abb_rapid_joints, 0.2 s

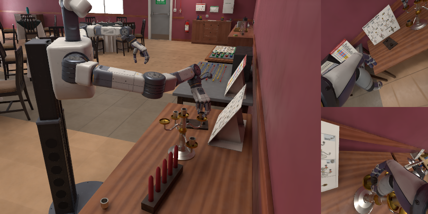R joints 81 20 -84 65 48 -107 117, 675 -208 232, 0 0 -100, 23 -97 0, 20, tips 7 28 123, 25 62 125, 7 64 125, -9 41 61, -20 40 55. L joints 39 104 -32 120 106 -54 -4, 430 400 373, 0 0 -100, -91 42 0, 55, tips 15 -12 125, 24 -82 125, 6 -82 126, -10 -40 66, -21 -39 59. Torso joints 720. Base. Camera 223 -1291 769, 19 90 -40, 98 -20 2
T_ROB_R: MoveAbsJ [80.6,19.8,-84.1,64.6,48.4,-106.6,116.7], vmax, fine, tool0;
T_ROB_R: g_MoveTo 20.2;
T_ROB_R: Set_thumb [6.6,27.9,123.0];
T_ROB_R: Set_index [24.6,61.7,124.6];
T_ROB_R: Set_middle [6.9,64.5,124.5];
T_ROB_R: Set_ring [-9.4,40.5,61.4];
T_ROB_R: Set_little [-20.5,39.7,55.3];
T_ROB_L: MoveAbsJ [38.7,104.4,-32.1,119.9,105.9,-54.0,-4.3], vmax, fine, tool0;
T_ROB_L: g_MoveTo 55.3;
T_ROB_L: Set_thumb [14.7,-12.1,124.7];
T_ROB_L: Set_index [24.1,-82.2,125.4];
T_ROB_L: Set_middle [6.4,-82.4,125.6];
T_ROB_L: Set_ring [-10.2,-40.4,66.0];
T_ROB_L: Set_little [-21.2,-39.4,59.2];
Set_torso [720.0];
Set_base [0.0,0.0,0.0];

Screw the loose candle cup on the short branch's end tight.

T_ROB_R: MoveAbsJ [80.7,14.7,-83.0,54.7,50.0,-111.0,123.2], vmax, fine, tool0;
T_ROB_R: g_MoveTo 3.4;
T_ROB_R: Set_thumb [21.6,57.9,112.0];
T_ROB_R: Set_index [21.6,48.7,119.6];
T_ROB_R: Set_middle [5.9,49.5,117.6];
T_ROB_R: Set_ring [-10.4,40.5,58.4];
T_ROB_R: Set_little [-20.5,39.7,53.3];
T_ROB_L: MoveAbsJ [38.7,104.2,-32.0,119.8,105.9,-54.1,-4.3], vmax, fine, tool0;
T_ROB_L: Set_thumb [14.6,-12.1,124.8];
T_ROB_L: Set_ring [-10.3,-40.3,66.0];
T_ROB_L: Set_little [-21.6,-39.4,58.5];
Set_base [-0.1,0.0,0.0];
